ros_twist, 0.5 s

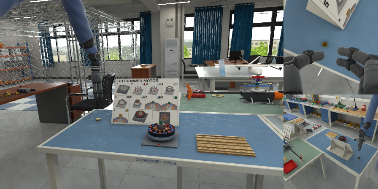R 426 -816 151, -1 0 -100, -98 18 1, 29, tips 0 -27 158, 15 25 160, -15 25 160. Base. Camera -763 -633 441, 90 -36 -23, -38 -92 -4

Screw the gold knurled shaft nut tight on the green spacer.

twist: {linear: {x: 0.049, y: 0.015, z: -0.078}, angular: {x: 0.00, y: 0.00, z: 0.23}}
gripper: {position: 0.029}
thumb: {thumb_x: 0.000, thumb_y: 0.000, thumb_z: 0.000}
index: {index_x: 0.000, index_y: 0.000, index_z: 0.000}
middle: {middle_x: 0.000, middle_y: 0.000, middle_z: 0.000}
cmd_vel: {linear: {x: 0.000, y: 0.000}, angular: {z: 0.000}}
